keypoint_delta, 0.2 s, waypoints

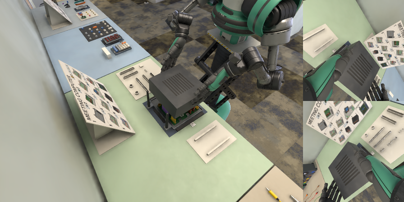R 108 480 574, 28 35 -89, -70 71 6, 30, tips 56 104 74, 27 143 97, 4 154 102, -18 145 97, -39 123 85. L 162 486 492, -73 33 60, 21 -72 66, 30, tips 55 -104 74, 27 -144 96, 4 -154 102, -18 -145 97, -40 -123 86. Base. Camera 703, -4 79 61, 100 5 0

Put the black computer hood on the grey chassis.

R501521494500500503522480497t499500500i499494507m501488512r500493508l499500500 L491521506500499498504478521t500500500i499505505m501512511r501507507l500501501 B500500500
